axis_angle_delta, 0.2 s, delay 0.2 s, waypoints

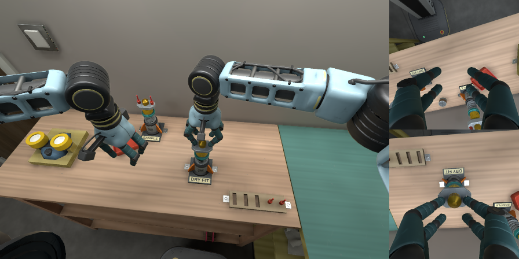R 448 36 1026, 0 0 -100, -1 100 0, 31, tips 18 -24 131, 19 24 131, -19 23 131, -19 -24 131. L 346 232 1055, 0 0 -100, 23 97 0, 46, tips 19 31 131, 19 -31 131, -19 -31 131, -19 31 131. Base. Camera 128 13 1480, 60 9 -79, 15 -99 0

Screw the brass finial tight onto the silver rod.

right position: -1.1 1.7 0.0; rotation: 0.00 0.00 1.00 62.9; gripper: 3.1; thumb: 0.0 -0.1 0.0; index: 0.0 0.1 0.0; middle: 0.0 -0.1 0.0; ring: 0.0 0.0 0.0
left position: -0.1 0.0 0.1; gripper: 4.5; index: 0.0 -0.1 0.0; middle: 0.0 0.0 0.0; ring: 0.0 0.0 0.0
base: 0.0 0.0 0.0
